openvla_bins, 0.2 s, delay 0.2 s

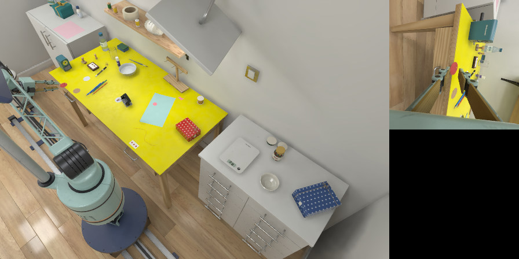R -1114 -351 1971, 57 -19 80, 37 -81 -46, 30. Base. Camera 1445, 1 -59 -81

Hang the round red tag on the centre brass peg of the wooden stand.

131 130 137 148 145 115 42 128 128 128
